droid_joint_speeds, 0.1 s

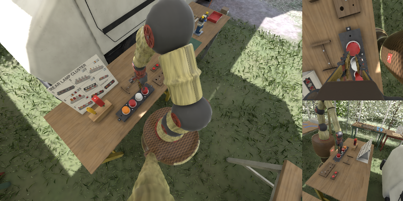R joints 9 -2 40 114 1 29 78, 425 -60 116, 0 1 -100, -100 -2 0, 18. Torso joints 270. Base. Camera 22 156 897, 31 -24 -92, -60 -80 0

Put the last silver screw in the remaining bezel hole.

[0.53, 0.14, -0.04, -0.18, 0.01, 0.08, -0.54, 0.87, 0.000, 0.000, 0.000, 0.00]
